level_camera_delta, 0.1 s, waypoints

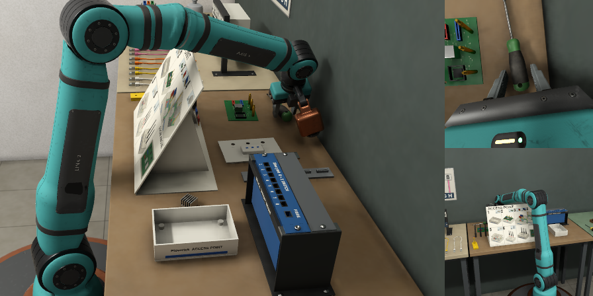R 221 636 1311, -1 90 44, 97 -10 23, 48. Base. Camera 660, 2 51 86, 100 -5 0

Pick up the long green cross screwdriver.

R500502501500500500500 B500500500
